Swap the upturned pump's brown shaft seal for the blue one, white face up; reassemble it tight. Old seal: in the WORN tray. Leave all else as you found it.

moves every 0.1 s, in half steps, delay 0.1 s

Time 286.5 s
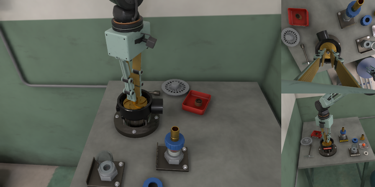C537 R487625406500600500457500410021e403475356

R500500500500414500500
R500500500500414500500
R500500500500414500500
R500500500500414500500
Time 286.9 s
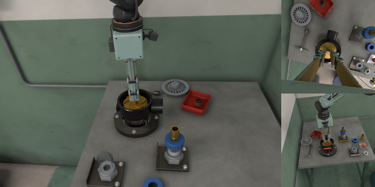C537 R487625406500600500518500402021e403475356

R500500500500416500500
R500500500500416500500
R500500500500416500500
R500500500500414500500
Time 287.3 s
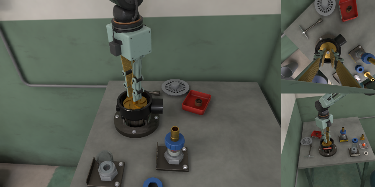C537 R487625406500600500572500430021e403476356

R500500500500414500500
R500500500500414500500
R500500500500416500500
R500500500500416500500
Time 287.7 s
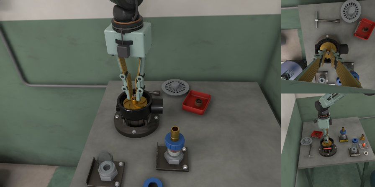C537 R487625407500600500599500485021e402476356

R500500500500414500500
R500500500502414500500
R500500500502414500500
R500500500500416500500
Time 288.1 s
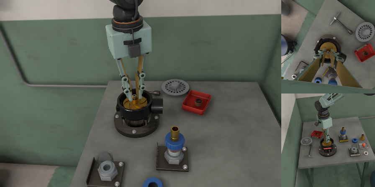C537 R487625407500600500589500545021e403475356

R500500500500416500500
R500500500500414500500
R500500500500416500500
R500500502500440500500
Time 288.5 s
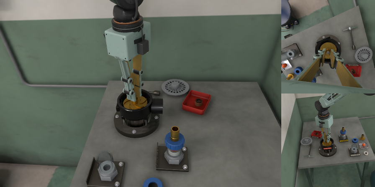C537 R487625406500600500546500589021e403476356

R500500500500472500500
hold
R500500500500500500479
hold
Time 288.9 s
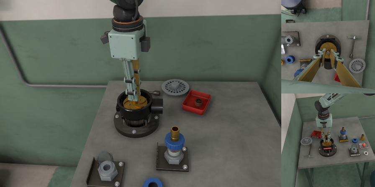C537 R487625406500600500528500596021e403476356

hold
hold
hold
hold
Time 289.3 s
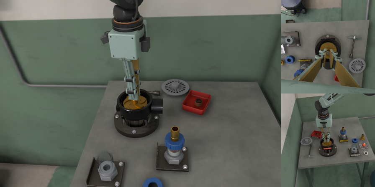C537 R487625407500600500528501596012e403476356

hold
hold
R500500500500536500500
R500500500500570500500
R500500500500586500500
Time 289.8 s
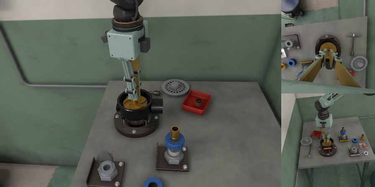C537 R487625407500600500543501590012e403476356

R500500500500584500500
R500500500500584500500
R500500500500586500500
R500500500500586500500
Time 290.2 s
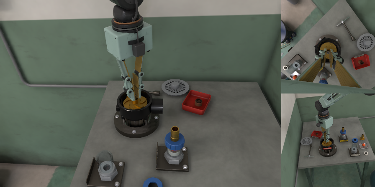C537 R487625407500600500591500541012e403476356

R500500500500586500500
R500500500500584500500
R500500500500586500500
R500500500500586500500
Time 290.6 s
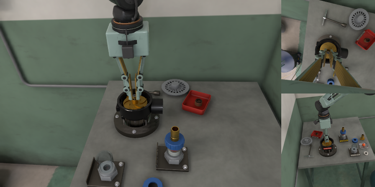C537 R487625407500600500598500481012e402475356

R500500500500586500500
R500500500500584500500
R500500500500584500500
R500500500500586500500
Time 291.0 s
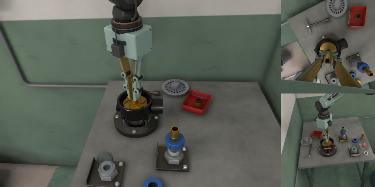C537 R487625407500600500569500428012e402475356

R500500500500586500500
R500500500500586502500
R500500500500584502500
R500500500500586500500
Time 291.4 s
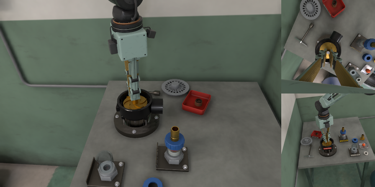C537 R487625407500600500521500402012e402475356

R500500500500586500500
R500500500500586500500
R500500500500584500500
R500500500500584500500
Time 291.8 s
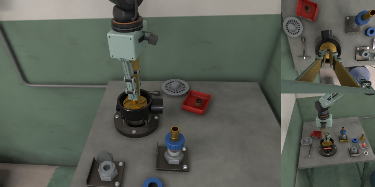C537 R487625407500600500461500408012e402475356

R500500500500586500500
R500500500500586500500
R500500500500586500500
R500500500500586500500
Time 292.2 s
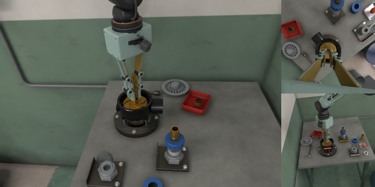C537 R487625407500600500411500455012e402475356

R500500500500584500500
R500500500500584500500
R500500500500586500500
R500500500500586500500
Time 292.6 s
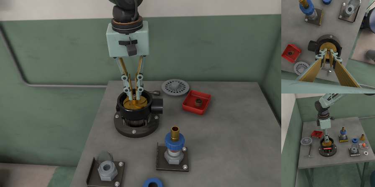C537 R487625407500600500401500515012e402475356

R500500500500586500500
R500500500500586500500
R500500500500574500510
R500500500500544500509
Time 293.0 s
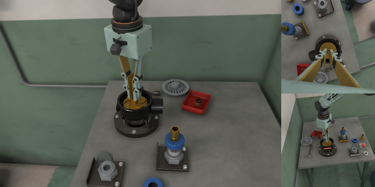C537 R487625407500600500427500568012e402476356

hold
hold
R500500500500488500500
R500500500500458500500
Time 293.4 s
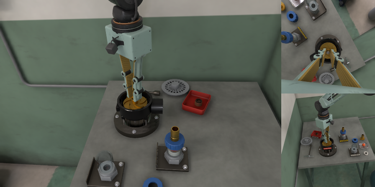C537 R487625407500600500429500571021e402476356

R500500500500430500500
R500500500500416500500
R500500500500414500500
R500500500500414500500
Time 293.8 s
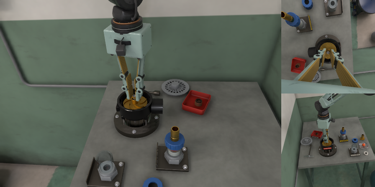C537 R487625407500600500403500523021e402475356

R500500500500414500500
R500500500500414500500
R500500500500414500500
R500500498500416500500
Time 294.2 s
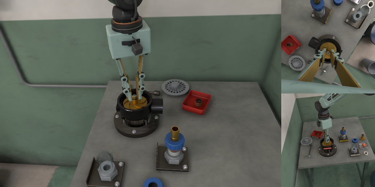C537 R487625407500600500405500469021e402475356

R500500498500416500500
R500500500500414500500
R500500502500414500500
R500500500500416500500
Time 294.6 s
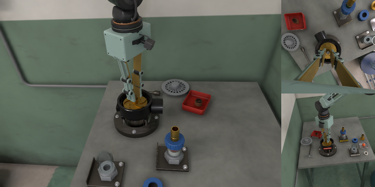C537 R487625407500600500440500420021e402475356

R500500500500416500500
R500500500500414500500
R500500500500414500500
R500500500500414500500
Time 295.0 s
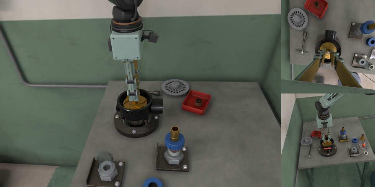C537 R487625407500600500506500400021e402475356

R500500500500414500500
R500500500500416500500
R500500500500416500500
R500500500500414500500
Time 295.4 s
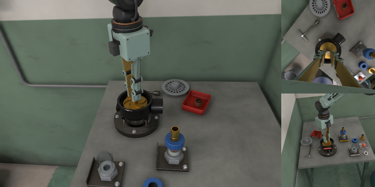C537 R487625407500600500562500422021e403475356

R500500500500414500500
R500500500500414500500
R500500500500416500500
R500500500500416498500
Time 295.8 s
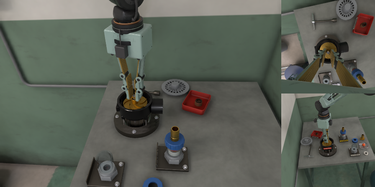C537 R487625407499600500596501473021e403476356

R500500500500414498500
R500500500500414500500
R500500500500414500500
R500500500500416500500
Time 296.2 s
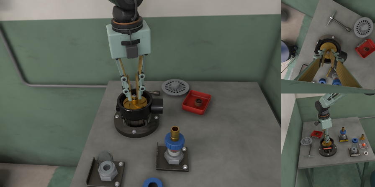C537 R487625407500600500594500534021e403476356

R500498500500416500500
R502500500500414500500
R500502500500414500500
R500500500500414500500
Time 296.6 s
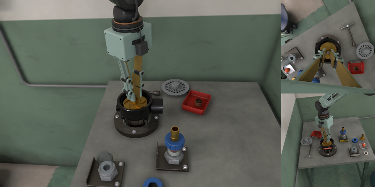C537 R487625407500600500557500582021e403476356

R500500500500430500500
R500500500500464500500
R500500500500490500500
R500500500
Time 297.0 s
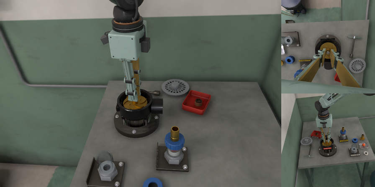C537 R487625407500600500528500596021e403476356

R500500500500500500479
hold
hold
hold
hold
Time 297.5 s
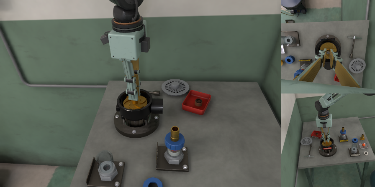C537 R487625407500600500528500596013e403476356

hold
hold
hold
R500500500500536500500
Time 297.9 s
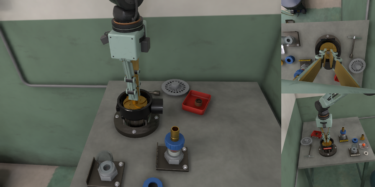C537 R487625407500600500528500596012e403476356

R500500500500570500500
R500500500500586500500
R500500500500584500500
R500500500500584500500
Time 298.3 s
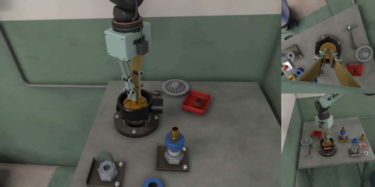C537 R487625407500600500569500573012e403476356

R500500500500586500500
R500500500500586500500
R500500500500586500500
R500500500500586500500
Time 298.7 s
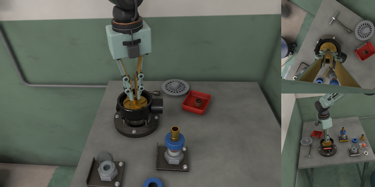C537 R487625407500600500599500512012e402475356

R500500500500586500500
R500500500500584500500
R500500500500584500500
R500500500500586500500
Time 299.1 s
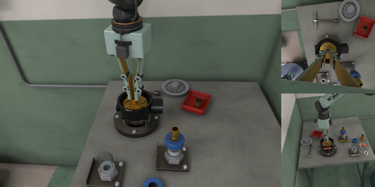C537 R487625407500600500591500459012e402475356

R500500500500586500500
R500500500500586500500
R500500500500586500500
R500500500500586500500
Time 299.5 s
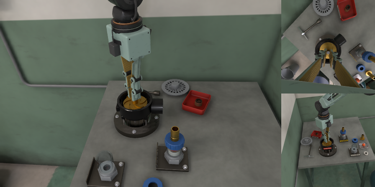C537 R487625407500600500543500410012e402475356

R500500500500584500500
R500500500500584500500
R500500500500586500500
R500500500500586500500
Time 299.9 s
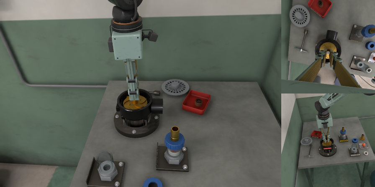C537 R487625407500600500483500401012e402475356

R500500500502586500500
R500500500502584500500
R500500500500586500500
R500500500500586500500
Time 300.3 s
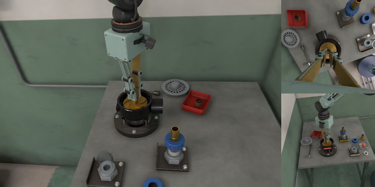C537 R487625407500600500429500430012e402475356

R500500500500586500500
R500500500502584500500
R500500500502584500500
R500500500500586500500
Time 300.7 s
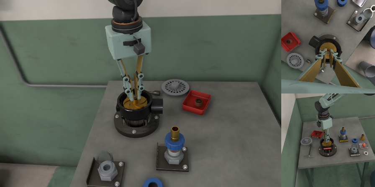C537 R487625407500600500401500484012e402475356

R500500500500586500500
R500500500500586500500
R500500500500586500500
R500500500500584500500
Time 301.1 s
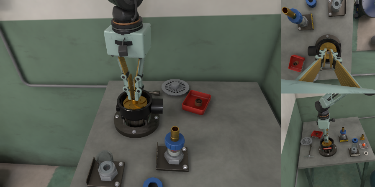C537 R487625407500600500411500545012e402476356

R500500500500574500510
R500500500500544500509
hold
hold
